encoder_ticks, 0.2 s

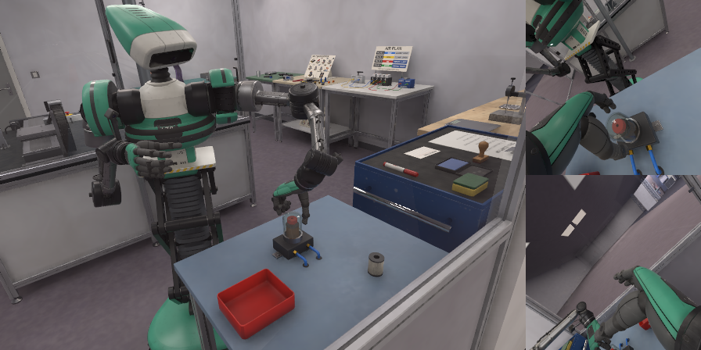R joints 7 10 -20 137 33 -47 73, 420 36 353, 16 99 -4, 98 -15 8, 96, tips 15 -12 123, 21 106 124, 4 106 125, -13 107 122, -28 104 102. L joints 93 56 -106 73 124 -99 -131, 429 335 117, 0 -2 -100, 83 56 -1, 72, tips 15 -3 124, 24 -91 126, 6 -90 125, -10 -40 67, -21 -39 59. Torso joints 330. Base. Camera 1204 127 611, -90 15 -41, 20 98 -7
2132,2159,1820,3609,2428,1509,2878,96,15,-12,123,21,106,124,4,106,125,-13,107,122,-28,104,102,3104,2682,842,2878,3458,919,553,72,15,-3,124,24,-91,126,6,-90,125,-10,-40,67,-21,-39,59,330,0,0,2048

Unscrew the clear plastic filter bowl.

2132,2159,1820,3609,2428,1509,2878,96,15,-12,123,21,106,124,4,106,125,-13,107,122,-28,104,102,3088,2653,839,2866,3417,903,477,72,15,-3,124,24,-91,126,6,-90,125,-10,-41,66,-21,-39,60,330,0,0,2048
